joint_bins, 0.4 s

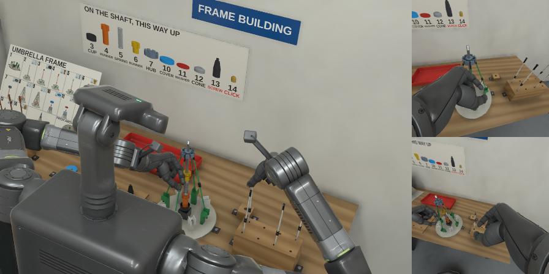R joints 59 57 -27 134 71 -88 76, 408 -172 381, 4 50 -87, 100 -9 0, 5, tips 15 33 124, 15 61 126, 6 43 74, -10 40 66, -22 39 60. L joints 78 50 -90 124 33 -52 110, 462 58 225, 8 -60 -79, -99 -11 -2, 5, tips 15 -32 124, 15 -61 125, 7 -43 74, -10 -40 66, -21 -39 59. Torso joints 276. Base. Camera -572 -457 1247, 74 32 -59, 44 -90 6

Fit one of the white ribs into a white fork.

128 128 128 128 128 128 128 12 128 128 128 128 128 128 128 128 128 128 128 128 128 128 128 105 79 129 101 85 121 164 14 128 128 128 128 128 128 128 128 128 128 128 128 128 128 128 128 128 128 128
